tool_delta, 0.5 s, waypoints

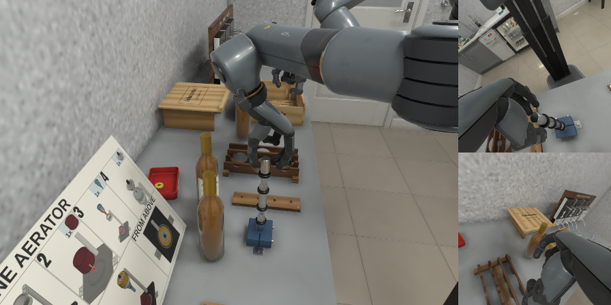R 164 351 870, -23 96 -13, -45 1 89, 23, tips 17 19 108, 26 74 109, 6 44 75, -13 40 66. L 81 384 562, -17 98 -5, -97 -18 -18, 37, tips 17 -21 123, 26 -77 125, 6 -71 124, -13 -40 64. Camera 616, 0 54 84, 100 -1 0

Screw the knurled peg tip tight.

R500500500500500500499t500500500i500500500m500500500r500500500 L501501500501521380497t500500500i500505500m500499500r500500502
